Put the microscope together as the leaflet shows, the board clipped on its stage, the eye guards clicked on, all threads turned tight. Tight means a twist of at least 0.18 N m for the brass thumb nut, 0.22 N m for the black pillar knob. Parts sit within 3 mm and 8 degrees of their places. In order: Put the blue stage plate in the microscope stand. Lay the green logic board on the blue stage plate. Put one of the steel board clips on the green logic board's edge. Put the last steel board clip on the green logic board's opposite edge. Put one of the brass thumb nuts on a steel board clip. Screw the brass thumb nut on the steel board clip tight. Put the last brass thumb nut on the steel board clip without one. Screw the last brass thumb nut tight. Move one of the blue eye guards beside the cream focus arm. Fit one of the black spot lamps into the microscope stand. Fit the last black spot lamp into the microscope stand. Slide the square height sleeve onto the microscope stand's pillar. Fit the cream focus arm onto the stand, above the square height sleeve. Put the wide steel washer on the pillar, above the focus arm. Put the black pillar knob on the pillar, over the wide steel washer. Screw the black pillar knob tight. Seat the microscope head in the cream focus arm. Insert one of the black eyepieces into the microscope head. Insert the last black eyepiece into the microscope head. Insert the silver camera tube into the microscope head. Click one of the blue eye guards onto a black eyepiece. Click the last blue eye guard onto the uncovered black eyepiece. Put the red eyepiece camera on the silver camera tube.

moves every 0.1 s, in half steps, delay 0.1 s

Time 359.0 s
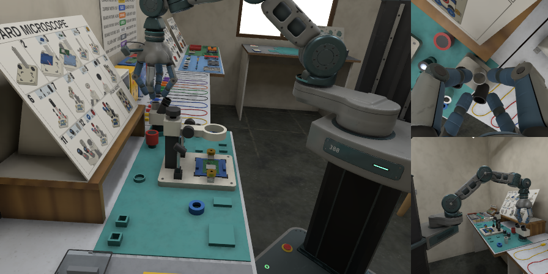C526 R467570473500600500510500599033t500475656i527500656m500527656r474500656e536488462

R502522501t500497501i501500501m500501501r498500501
R502532501i504500503m500505503
R502536501i503500502
R500534500
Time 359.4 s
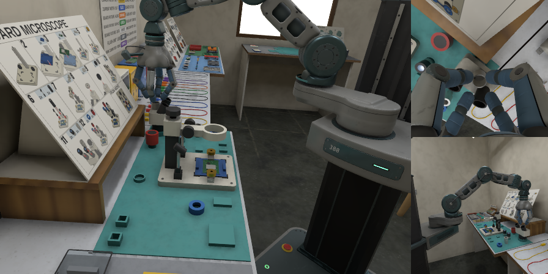C526 R467575473500600500510500599036t500472657i528500657m500528657r473500657e535489463

R500528500
R500520500
hold
hold
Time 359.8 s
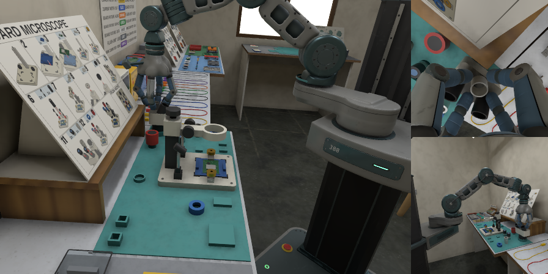C526 R467580474500600500510500599038t500472657i528500657m500529658r472500657e534491463

hold
Rt500505500i495500500m500494500r504500501
hold
Rt500505500i495500500m500494500r504500500
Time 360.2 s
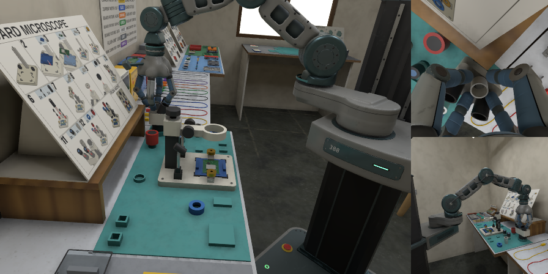C526 R467580474500600500510500599030t500476657i525500657m500525658r474500658e534491463

Rt500505500i495500500m500494500r506500500
Rt500505500i495500500m500494500r506500500
Rt500499500i495500500m500499500r505500500
Rt500507496i490500495m500489494r510500495
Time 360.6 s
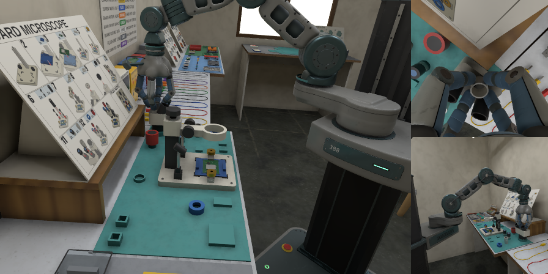C526 R467580473500600500510500599025t500478658i522500658m500522659r478500659e534491463

Rt500519490i473500484m500471483r527500484
Rt500529482i460500470m500458469r541500469
Rt500530481i458500467m500456466r543500466
R500494500
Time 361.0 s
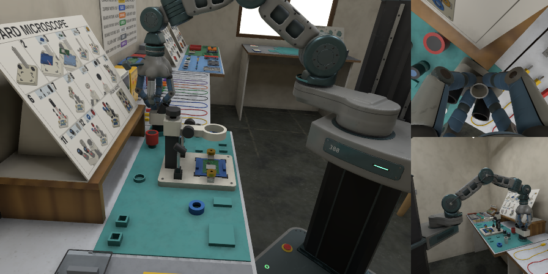C526 R467580473500600500510500599020t500480656i519500657m500520657r480500657e534491463

R500482500
R501466498
R502450497m500457466
R509434489
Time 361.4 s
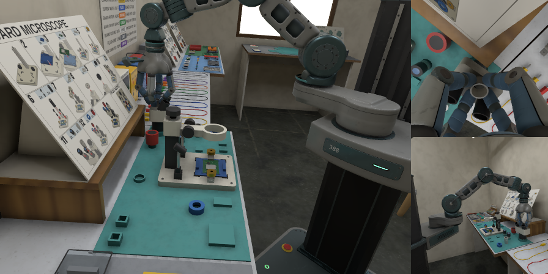C526 R467575473500600500510500599020t500480656i519500657m500520657r480500657e535488462

R516416477
R530412460e539460486
R541420445
R552436435
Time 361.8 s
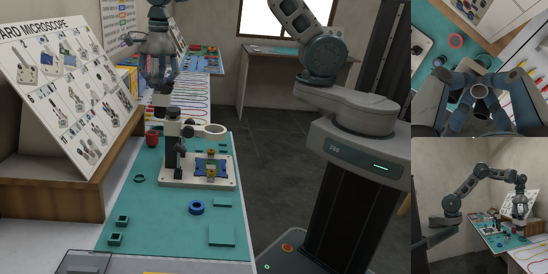C526 R473558466499600500510500599020t500480656i519500657m500520657r480500657e544480459

R555448426
R560458421499498497500
R560462421
R560464421
